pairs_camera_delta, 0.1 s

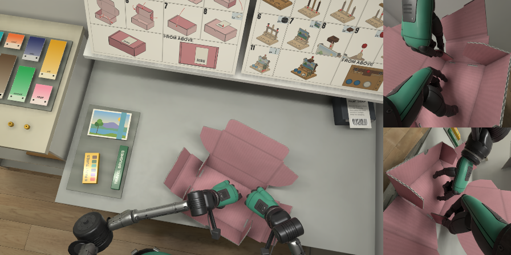R 227 244 1126, 31 1 95, -83 -48 27, 0, tips 15 40 124, 17 51 125, 7 45 63, -10 43 56, -22 42 50. L 120 256 1178, 1 30 95, -93 36 -10, 46, tips 15 -5 124, 16 -88 126, 7 -43 74, -10 -41 66, -21 -39 59. Base. Camera 2018, 0 -30 -95

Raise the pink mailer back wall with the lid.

R: position x=-2 y=+1 z=+2 rotation rx=-0.8 ry=-0.5 rz=-0.1 thumb thumb_x=+5 thumb_y=+38 thumb_z=-22 index index_x=+9 index_y=-38 index_z=-25 middle middle_x=+0 middle_y=+0 middle_z=+0 ring ring_x=+0 ring_y=+0 ring_z=+0 little little_x=+0 little_y=+0 little_z=+0 | L: position x=-3 y=+5 z=+18 rotation rx=-0.4 ry=-1.0 rz=+0.0 grip=-1 thumb thumb_x=+3 thumb_y=-4 thumb_z=+0 index index_x=-2 index_y=-7 index_z=-1 middle middle_x=+0 middle_y=+0 middle_z=+0 ring ring_x=+0 ring_y=+0 ring_z=-1 little little_x=+0 little_y=+0 little_z=+0 | base forward=+0 left=+0 turn_left=+0.0
